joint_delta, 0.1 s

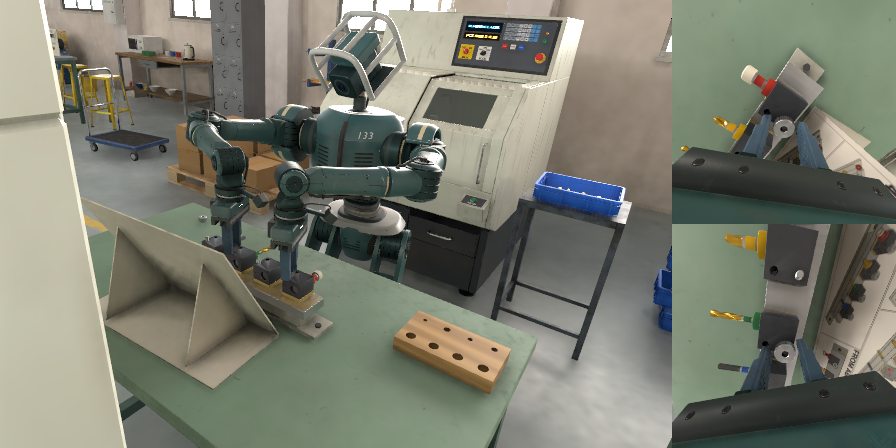R joints 100 24 -98 78 -80 88 -48, 532 -105 124, 0 0 -100, 98 20 1, 35. L joints 94 14 -89 63 -88 94 150, 568 71 125, 1 0 -100, 98 20 1, 36. Torso joints 363. Base. Camera 1327 496 631, -84 -35 -41, -41 91 6

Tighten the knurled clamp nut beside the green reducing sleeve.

R497501506503493504406465 L500500501497504502595465 B500500500
